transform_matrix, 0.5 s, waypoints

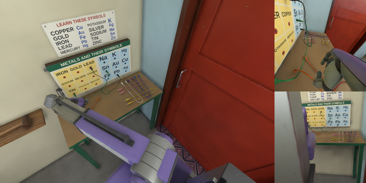R 694 30 107, 36 -22 -91, -55 -83 -1, 8, tips 17 28 104, 18 67 105, 6 36 86, -8 31 78, -18 32 70. Base. Camera 13 117 855, 48 -46 -74, -69 -72 0
matrix: 0.751 -0.553 0.360 0.694 -0.506 -0.833 -0.224 0.030 0.424 -0.014 -0.906 0.107; gripper: 0.008; thumb: 0.017 0.028 0.104; index: 0.018 0.067 0.105; middle: 0.006 0.036 0.086; ring: -0.008 0.031 0.078; little: -0.018 0.032 0.070
base: 0.000 0.000 0.000

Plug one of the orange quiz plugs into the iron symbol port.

matrix: 0.698 -0.642 0.319 0.716 -0.591 -0.767 -0.250 0.044 0.405 -0.014 -0.914 0.098
